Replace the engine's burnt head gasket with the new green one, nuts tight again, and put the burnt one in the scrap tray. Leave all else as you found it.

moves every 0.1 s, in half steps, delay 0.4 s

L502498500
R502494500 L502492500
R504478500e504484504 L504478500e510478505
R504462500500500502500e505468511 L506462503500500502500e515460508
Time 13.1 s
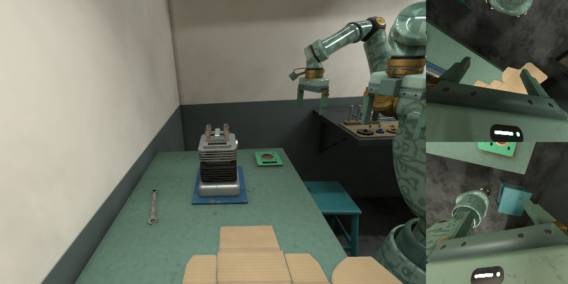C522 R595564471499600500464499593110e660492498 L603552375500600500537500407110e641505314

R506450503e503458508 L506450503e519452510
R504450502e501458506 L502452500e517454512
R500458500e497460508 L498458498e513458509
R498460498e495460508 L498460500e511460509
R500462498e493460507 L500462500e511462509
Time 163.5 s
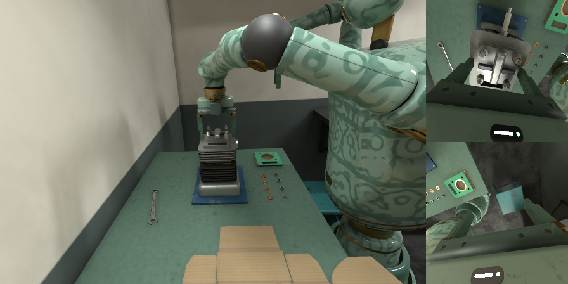C522 R573544514500600501520499598110e643472506 L500569424500600500600500496082e525500358

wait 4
L502490498
L502482498
L500468500
L500456500
L502450500e516470502
L502450498
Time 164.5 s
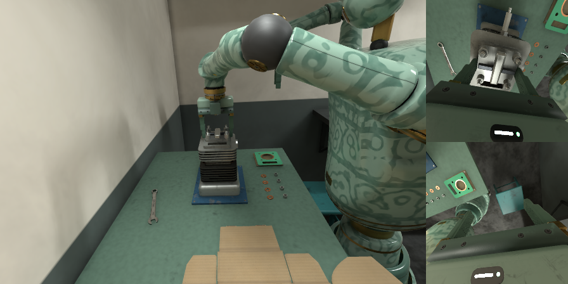C522 R573544514500600501520499598110e643472506 L500569424500600500600500496079e525500358

L497458490
L488468475
L475482449
L467498426
L461510412
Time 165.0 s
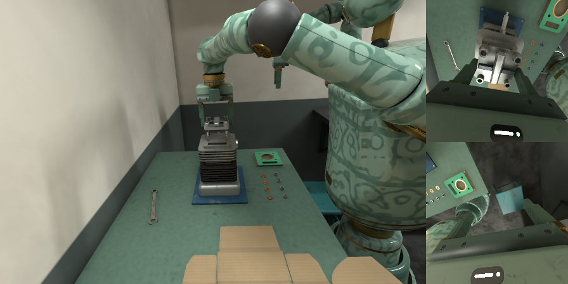C522 R573544514500600501520499598110e643472506 L501557424500600500600500496079e529493358

L459518407
L461532412
L464546420
L467562428
L472574437
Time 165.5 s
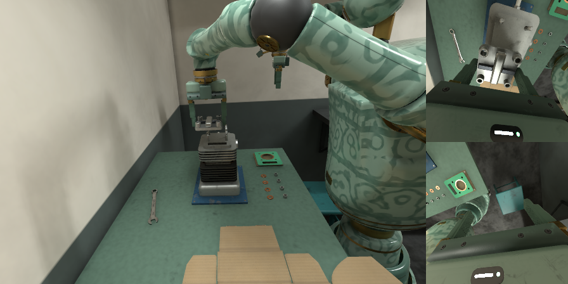C522 R573544514499600501520499598110e643472506 L492555406500600500600500496079e527493341

L476582443
L477586449
L479590452
L479590454
L480588456
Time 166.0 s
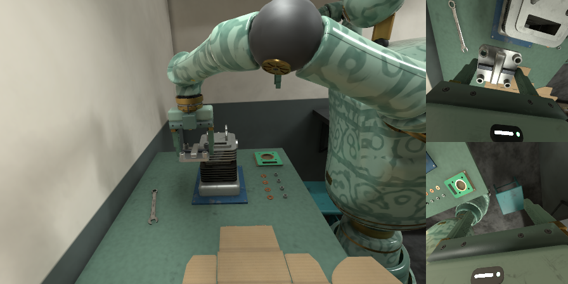C522 R573544514499600501520499598110e643472506 L484570387501600500600499496079e525500330

L484588460
L487578473e494540495
L492564483
L497548492
L502538498
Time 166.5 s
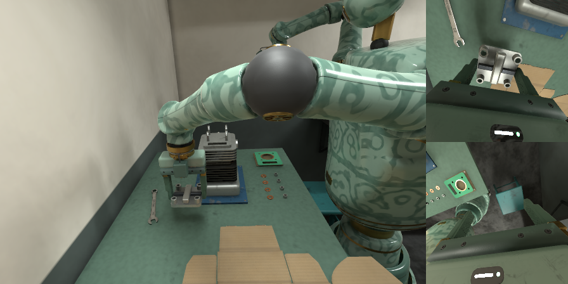C522 R573544514499600501520499598110e643472506 L477598373501600500600499496079e521517322

L502526500
L500514500
L500506500
L502500500
hold
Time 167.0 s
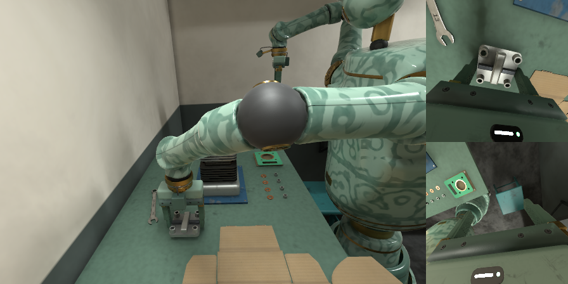C522 R573544514499600501520499598110e643472506 L476614369501600500600499496079e520525324

hold
L500502500502500500517
hold
hold
hold
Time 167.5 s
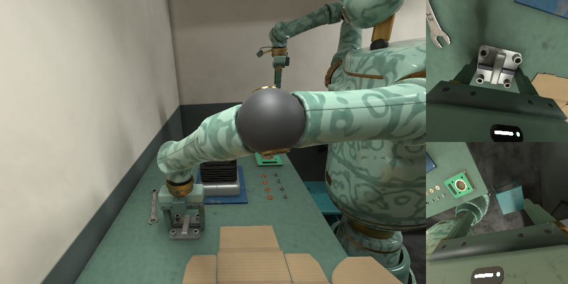C522 R573544514500600501520499598110e643472506 L476615369501600500600499496079e519526324

hold
R500498500500500500495
hold
R502500500
hold
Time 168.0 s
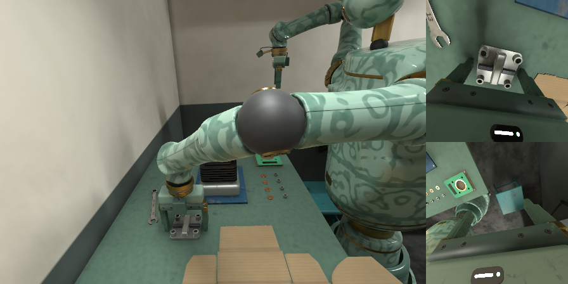C522 R573544514500600501520499598110e643472506 L476616369500600500600500496096e520526323

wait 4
L502496500
L502488500
L500476498
L500466498
L504458498
